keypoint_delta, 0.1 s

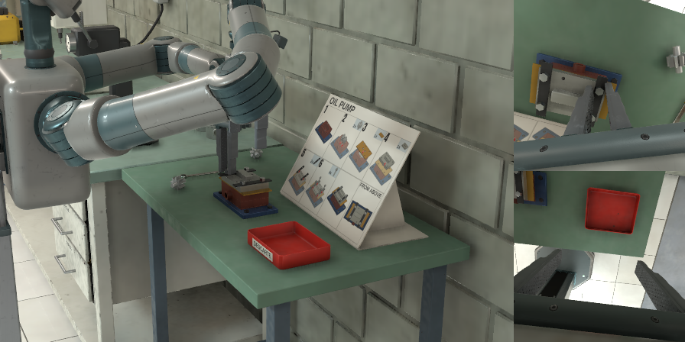R -23 476 1697, 0 100 0, 42 0 -91, 128. L -80 665 2045, 0 100 0, -76 0 65, 21. Camera 756, 0 31 95, 100 0 0

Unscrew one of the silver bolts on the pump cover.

R500500500500500500500500500 L500500500523499508477499491
